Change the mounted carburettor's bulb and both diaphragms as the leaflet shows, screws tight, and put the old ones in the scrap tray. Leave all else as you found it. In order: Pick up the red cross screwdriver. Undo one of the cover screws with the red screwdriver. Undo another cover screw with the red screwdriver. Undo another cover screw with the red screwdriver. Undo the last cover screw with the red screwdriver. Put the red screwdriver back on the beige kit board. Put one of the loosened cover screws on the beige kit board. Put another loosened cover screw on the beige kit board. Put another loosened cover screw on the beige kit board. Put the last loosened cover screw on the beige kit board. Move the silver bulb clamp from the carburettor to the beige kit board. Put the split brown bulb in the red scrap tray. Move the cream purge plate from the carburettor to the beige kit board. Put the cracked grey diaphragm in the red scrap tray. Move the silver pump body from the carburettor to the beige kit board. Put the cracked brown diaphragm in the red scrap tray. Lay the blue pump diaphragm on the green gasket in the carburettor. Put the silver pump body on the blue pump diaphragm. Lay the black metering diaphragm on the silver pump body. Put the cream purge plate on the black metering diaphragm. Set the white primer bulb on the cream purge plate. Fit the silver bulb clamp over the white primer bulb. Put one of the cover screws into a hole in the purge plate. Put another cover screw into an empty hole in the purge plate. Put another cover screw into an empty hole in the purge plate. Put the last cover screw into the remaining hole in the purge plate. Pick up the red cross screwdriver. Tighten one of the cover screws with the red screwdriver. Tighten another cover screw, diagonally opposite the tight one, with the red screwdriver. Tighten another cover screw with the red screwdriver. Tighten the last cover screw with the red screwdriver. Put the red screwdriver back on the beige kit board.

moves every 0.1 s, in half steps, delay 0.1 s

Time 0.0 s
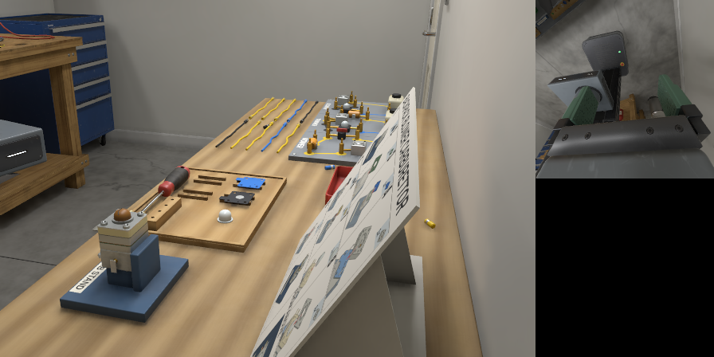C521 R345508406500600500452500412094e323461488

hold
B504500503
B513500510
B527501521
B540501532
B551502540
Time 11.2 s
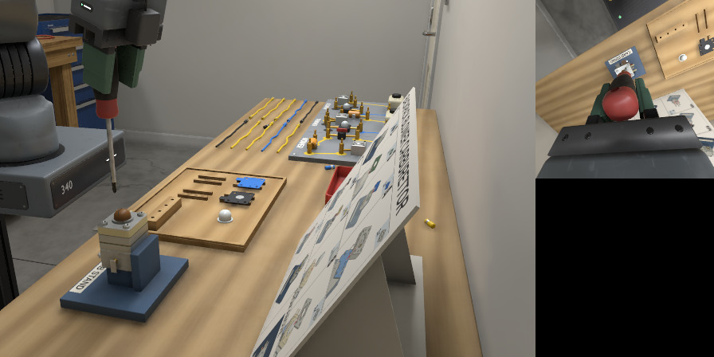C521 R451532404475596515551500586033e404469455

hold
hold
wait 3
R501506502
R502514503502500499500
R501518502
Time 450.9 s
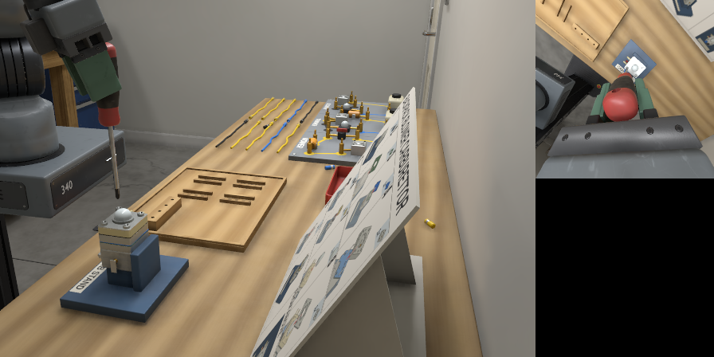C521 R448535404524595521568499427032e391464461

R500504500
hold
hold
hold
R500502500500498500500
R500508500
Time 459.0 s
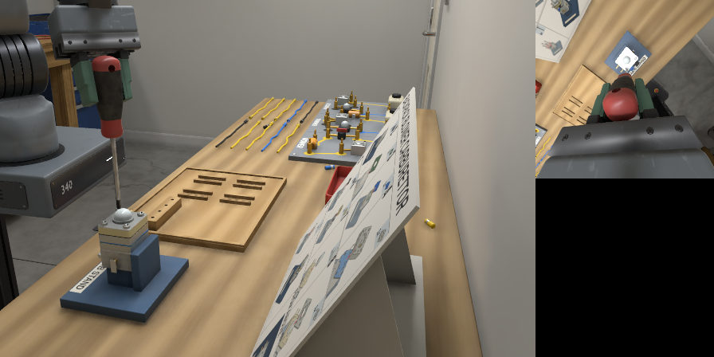C521 R449538407514594470411498455032e384461476

R509504499502606499500
R509504496500614497500
R508504494500618497500
R508504494500620497500
R507504493499618498500
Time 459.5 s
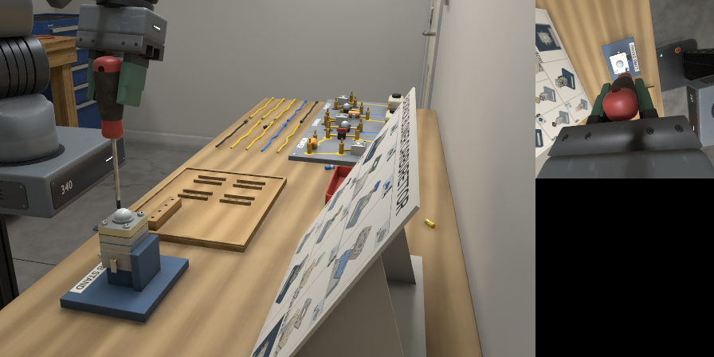C521 R451538407482595473414498550032e397464467

R505504489499618498500
R502504489498618497500
R500504490496620498500
R499504491497620500500
R498502494497618500500
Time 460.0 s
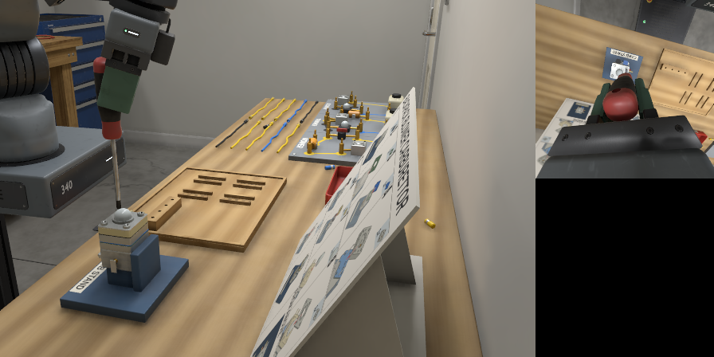C521 R451538405468595503503498600032e406469456

R498496497497588500500
R499488498497542500500
R501484502500480500500
R502490506500422500500
R501496509500390500500
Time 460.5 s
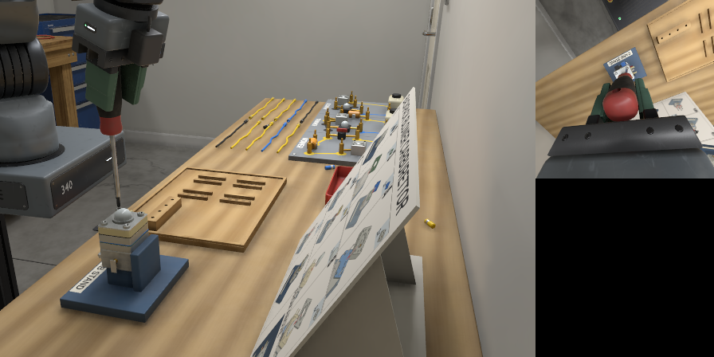C521 R451536404471595513538499593032e405469456

R500498510500380500500
R497498507500378500500
R497498507500380500500
R495498506500380500500
R495500506500380500500
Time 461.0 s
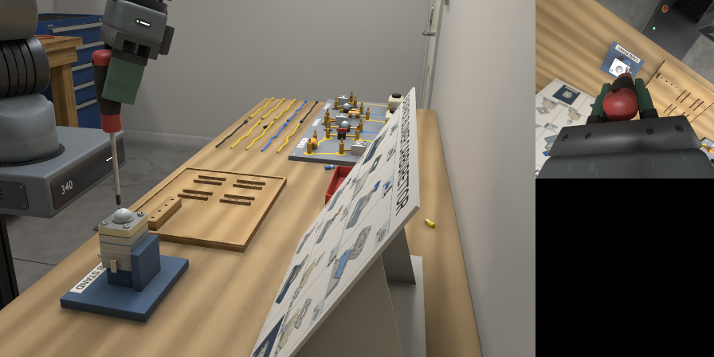C521 R451536406476595480435500576032e397464467

R493500505501378502500
R492498503501378502500
R493498500500384500500
R492498499500392500500
R493500497498398501500
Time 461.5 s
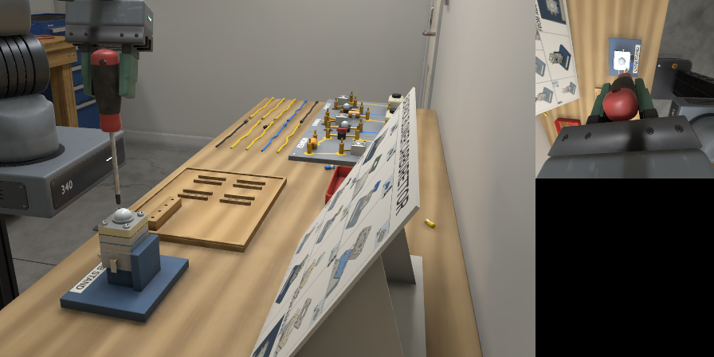C521 R449536407506595468402500479032e384461476

R495500496500400500500
R495500496500402500500
R495498493500400500500
R497500492498400501500
R498500494498396501500
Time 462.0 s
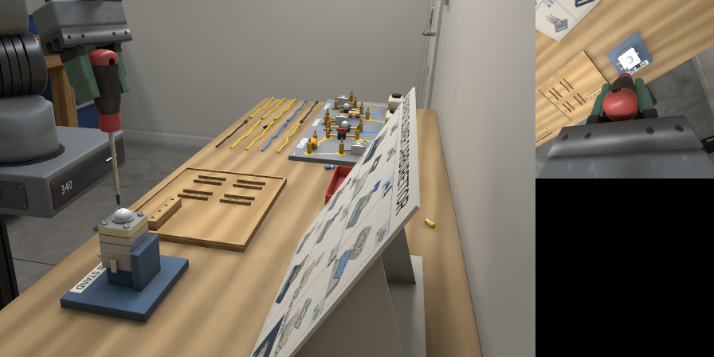C521 R447535406529595485455500411032e383461475

R500500493498386501500
R501498492500380500500
R503500493500380500500
R503500493500378500500
R505500494500378500500
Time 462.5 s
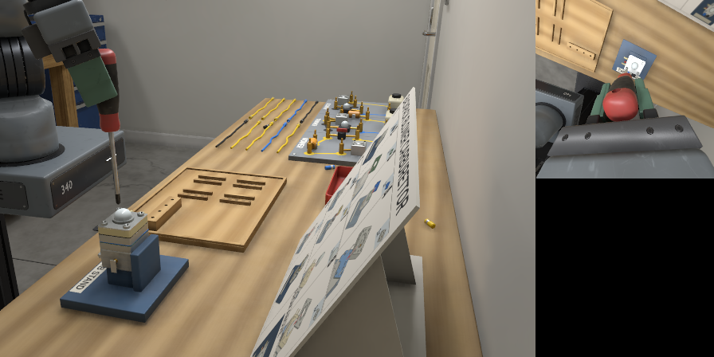C521 R448535404528595516554499416032e391464462

R507502495500390500500
R503504498500424500500
R500506500499458498500
R500512500
R500514500500508500500
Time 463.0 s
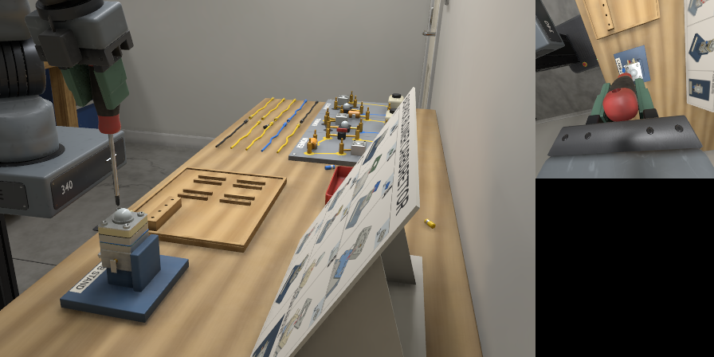C521 R448537403511595530596498472032e396467455

R498510501500538500500
R497502502500548500500
R498502501500532500500
hold
hold
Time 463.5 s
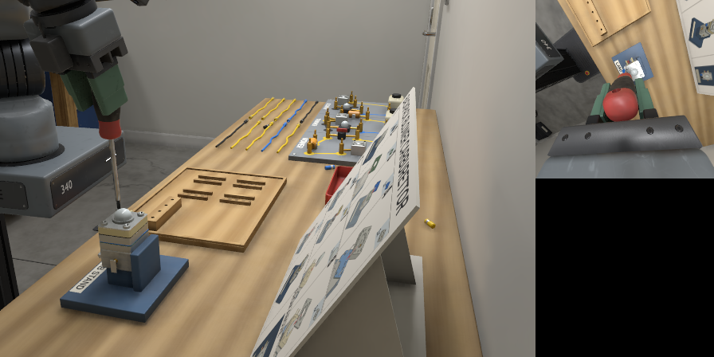C521 R448538404518595527586498449032e394466457

R496502505498548501500
R493502507498596501500
R492502510500616500500
R497502510501618502500
R501502509502616503500
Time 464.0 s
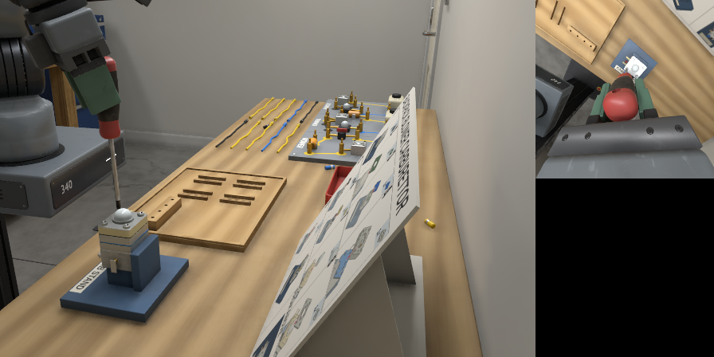C521 R447538405531594510537497407032e387462468

R501502509503614500500
R503502508503606500500
R505502507503598500500
R506502505503594500500
R505502504502594499500
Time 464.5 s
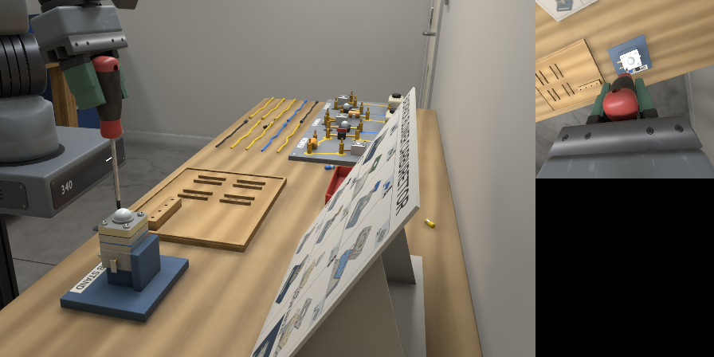C521 R448538407526595480445498417032e383461476

R507502503503596498500
R508502501503596498500
R510502500502600499500
R509502499500608497500
R509502496500614497500
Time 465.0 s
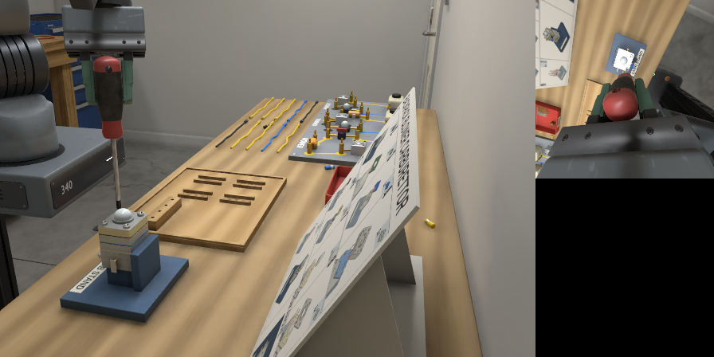C521 R450538407501594467401498490032e388461473

R508502494500616497500
R507504493500620497500
R504504492498618497500
R503504490498618497500
R503504490499618498500
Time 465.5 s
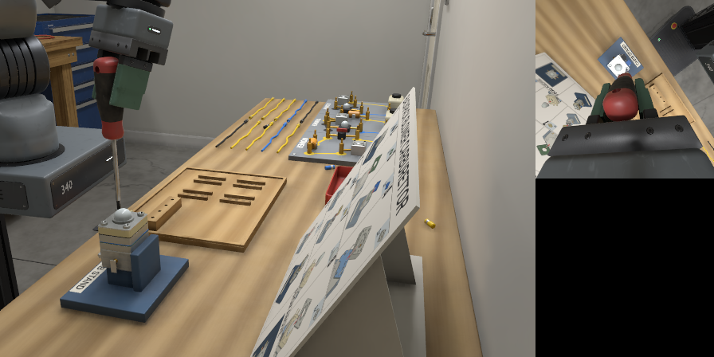C521 R451538406473595483443498582032e402466463

R500504490497620500500
R499502491497618500500
R497502495497618500500
R498496497497588500500
R499486498497542500500
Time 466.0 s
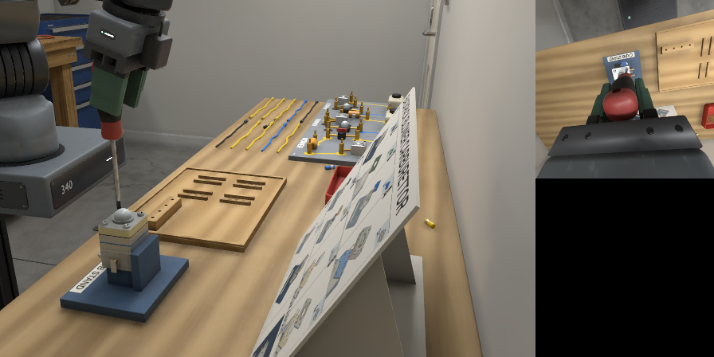C521 R451538404472595515543499590032e406470454

R500484503500480500500
R502490506500424500500
R503498508500390500500
R501498509500380500500
R497498507500378500500
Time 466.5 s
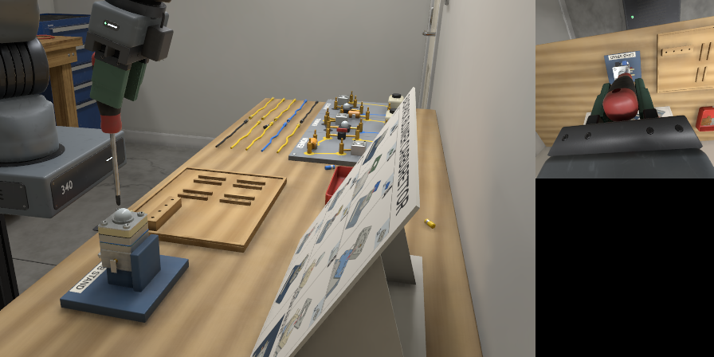C521 R451536405468595499496499600032e404467460

R496498508500378500500
R495498506501380502500
R493498505501378502500
R493500505500380500500
R492500503500380500500
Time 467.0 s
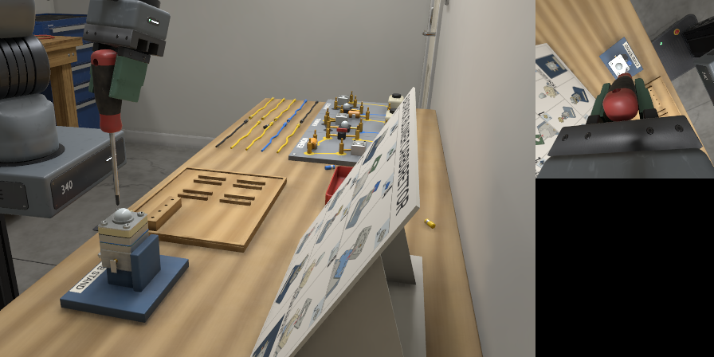C521 R450536407486595471409499541032e391462471

R493498500501386502500
R493498497501392502500
R493500497500398500500
R493500497500400500500
R495498496500402500500
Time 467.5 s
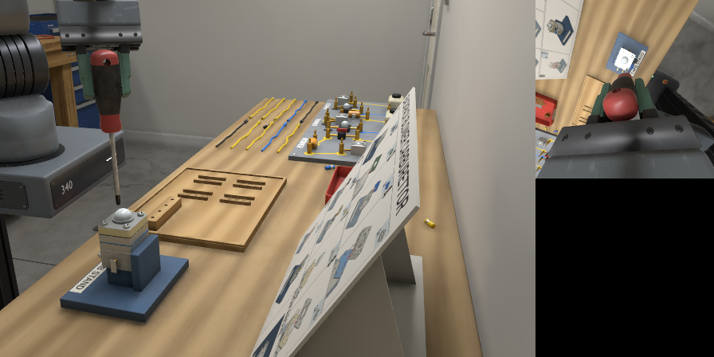C521 R448536407517595472416499446032e382461477

R497498495500402500500
R498500494498400501500
R498500494498396501500
R500500493500388500500
R501500492500380500500
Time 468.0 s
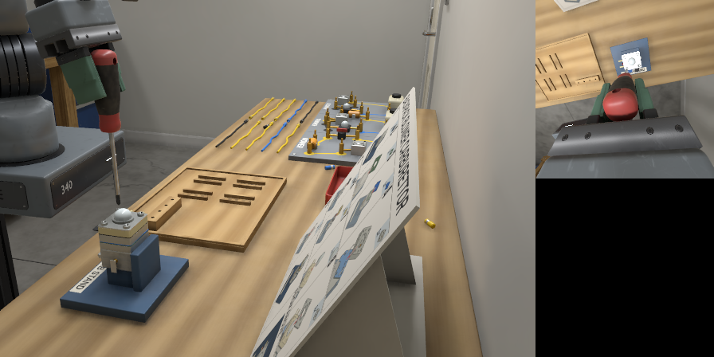C521 R447536405532595496492499400032e385461471

R501500492500378500500
R503500493500378500500
R505500494500378500500
R507502495499392498500
R503504498499424498500
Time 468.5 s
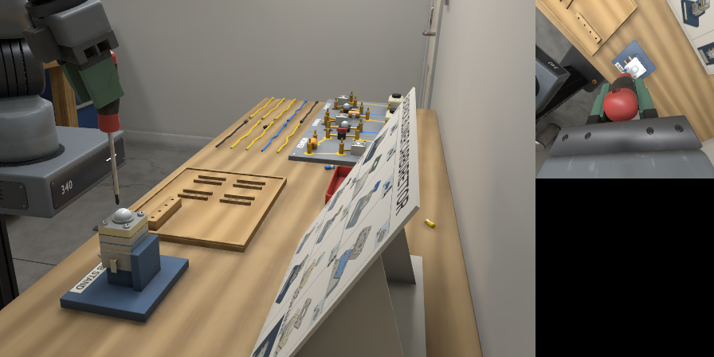C521 R448536403518595527585499447032e395466457

R500506500500458500500
R500512500500486500500
R500514500500510500500
R498508501500538500500
R497502502498548501500
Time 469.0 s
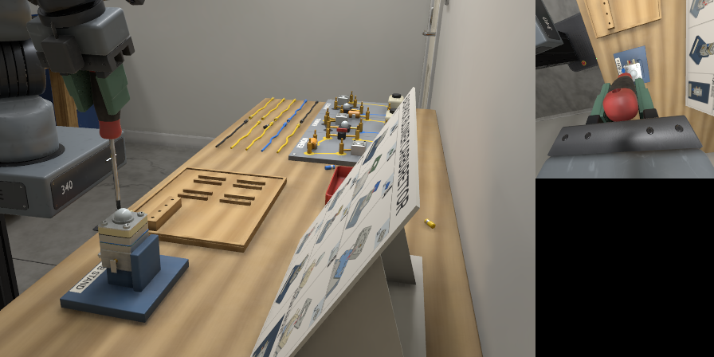C521 R448538403512595530594499466032e396466456

R498502501498530501500
R500502500500510500500
hold
hold
R496502505500548500500
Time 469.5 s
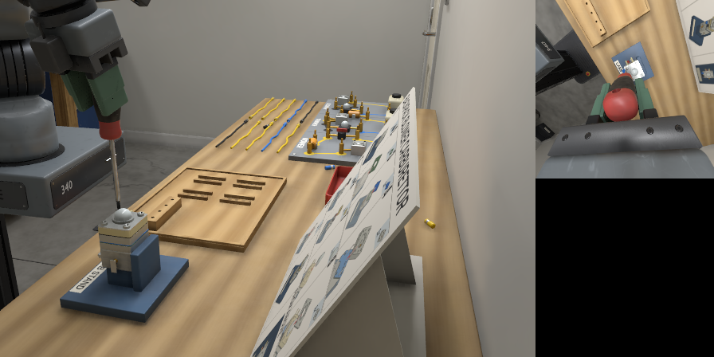C521 R448538404518595527586499449032e394466457

R493502507500594500500
R492502510500616500500
R497502510501616502500
R501504509502614503500
R503504508503612500500
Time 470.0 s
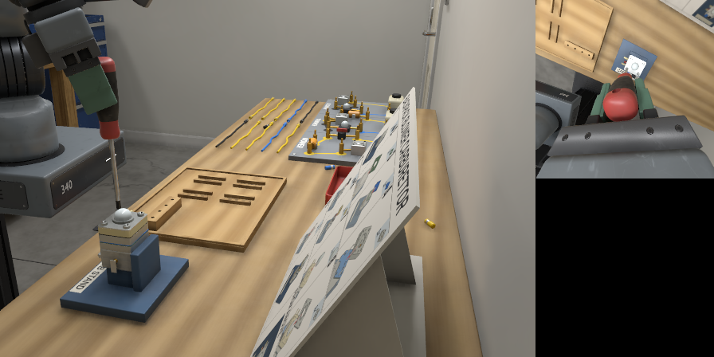C521 R447538405533594503517497401032e386461471

R503504508503606500500
R505504507503600500500
R506504505503594500500
R508504504504594499500
R507504503503594498500
